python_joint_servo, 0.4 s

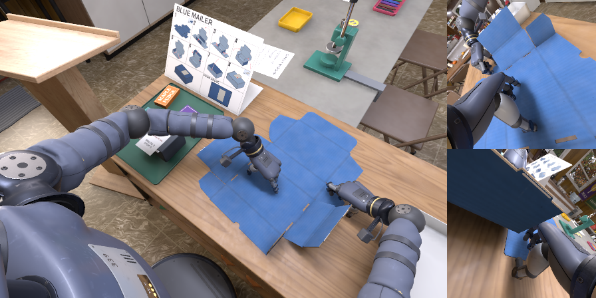R joints 56 20 -53 35 102 -66 -85, 648 -159 1, 4 17 -98, 20 96 17, 27, tips 16 17 107, 16 75 107, 6 44 74, -10 40 66, -22 39 60. L joints 53 30 -71 81 84 -55 -45, 528 49 14, 1 -1 -100, -12 99 -1, 67, tips 17 10 123, 15 -99 125, 6 -44 74, -10 -40 66, -22 -39 60. Torso joints 720. Base. Camera 213 -135 794, 34 41 -85, 73 -68 -4
right.servo_j([0.982, 0.357, -0.927, 0.619, 1.775, -1.155, -1.491])
right.gripper.move(0.027)
right.move_thumb(0.016, 0.017, 0.107)
right.move_index(0.016, 0.075, 0.107)
right.move_middle(0.006, 0.044, 0.074)
right.move_ring(-0.010, 0.040, 0.066)
right.move_little(-0.022, 0.039, 0.060)
left.servo_j([0.926, 0.521, -1.236, 1.420, 1.474, -0.956, -0.782])
left.gripper.move(0.067)
left.move_thumb(0.017, 0.010, 0.123)
left.move_index(0.015, -0.099, 0.125)
left.move_middle(0.006, -0.044, 0.074)
left.move_ring(-0.010, -0.040, 0.066)
left.move_little(-0.022, -0.039, 0.060)
torso.move(0.720)
base.move(0.000, 0.000, 0.000)

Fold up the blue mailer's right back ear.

right.servo_j([0.969, 0.354, -0.888, 0.603, 1.813, -1.166, -1.539])
right.gripper.move(0.025)
right.move_thumb(0.017, 0.019, 0.107)
right.move_middle(0.006, 0.044, 0.075)
right.move_ring(-0.010, 0.040, 0.065)
right.move_little(-0.021, 0.039, 0.060)
left.servo_j([0.918, 0.516, -1.244, 1.403, 1.469, -0.954, -0.786])
left.gripper.move(0.052)
left.move_thumb(0.019, 0.008, 0.123)
left.move_index(0.016, -0.092, 0.127)
left.move_middle(0.006, -0.043, 0.075)
left.move_little(-0.021, -0.039, 0.059)
